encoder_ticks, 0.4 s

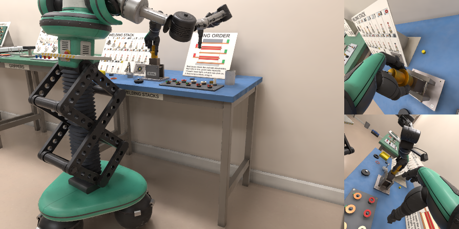R joints 42 61 -20 81 126 -94 -78, 464 -311 981, 0 43 -90, 0 90 43, 96, tips 15 -12 123, 21 106 124, 4 106 125, -13 107 122, -28 104 102. L joints 100 -1 -101 83 71 -108 141, 472 -50 908, 1 0 -100, -52 -86 0, 32, tips 15 -23 124, 24 -69 125, 6 -71 125, -10 -42 56, -22 -42 51. Torso joints 241. Base. Camera -792 -1145 1049, 76 58 -30, 61 -79 -1
2530,2745,1817,2974,3484,973,1164,96,15,-12,123,21,106,124,4,106,125,-13,107,122,-28,104,102,3182,2034,894,2992,2851,816,3653,32,15,-23,124,24,-69,125,6,-71,125,-10,-42,56,-22,-42,51,241,0,0,2048

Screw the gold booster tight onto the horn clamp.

2529,2745,1817,2974,3483,973,1164,96,15,-12,123,21,106,124,4,106,125,-13,107,122,-28,104,102,3243,2209,843,3246,2695,1107,3259,17,16,-36,121,23,-60,123,6,-63,123,-10,-42,56,-22,-42,51,240,0,0,2048
